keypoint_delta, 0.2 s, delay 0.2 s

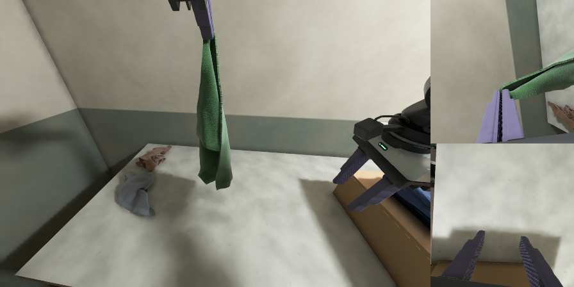R 326 287 239, 2 98 17, 13 -17 98, 60. L -17 -47 387, 11 50 86, -7 86 -50, 2. Base. Head 6 31. Camera 1358, 0 52 85, 100 0 0

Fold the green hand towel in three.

L500500500500496502500504498 B500500500
